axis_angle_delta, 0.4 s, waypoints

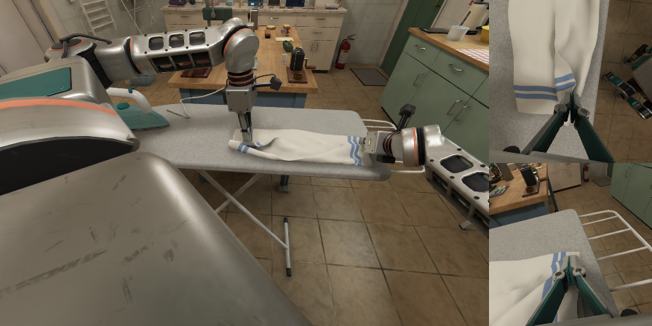R 782 231 900, 61 55 -57, 67 -74 0, 0. L 465 454 932, 6 -8 -99, -79 -61 0, 2. Camera 123 63 1328, 46 55 -69, 77 -64 0

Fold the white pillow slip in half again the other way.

right position: 0.0 0.0 -0.2; rotation: -0.40 0.92 -0.02 0.2
left position: 0.0 0.0 -2.0; gripper: 1.7
